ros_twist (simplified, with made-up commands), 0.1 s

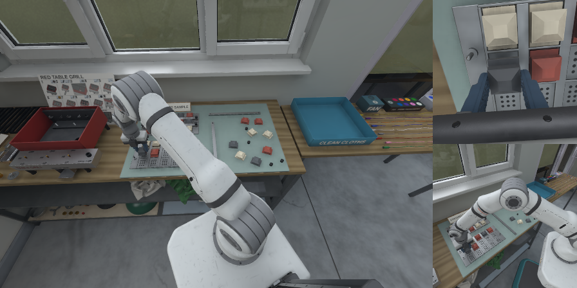R 649 218 57, -1 -1 -100, -42 -91 1, 39. Base. Head -27 52. Camera -9 116 793, 55 -28 -79, -46 -89 0

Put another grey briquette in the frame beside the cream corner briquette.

twist: {linear: {x: 0.001, y: -0.001, z: -0.051}, angular: {x: 0.00, y: 0.00, z: 0.00}}
gripper: {position: 0.029}
cmd_vel: {linear: {x: 0.000, y: 0.000}, angular: {z: 0.00}}
head: {pan: 0.00, tilt: 0.00}
